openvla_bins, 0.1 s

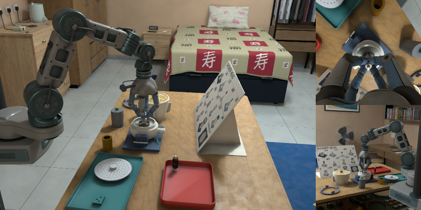R -57 35 1261, -1 91 41, 12 -41 90, 14, tips 0 -17 156, 17 0 156, 0 17 157, -16 0 157. Base. Camera 675, 1 -91 -41

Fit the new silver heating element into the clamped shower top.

128 129 129 128 129 127 1 128 128 128 128 128 128 128 128 128 128 128 128 128 128 128
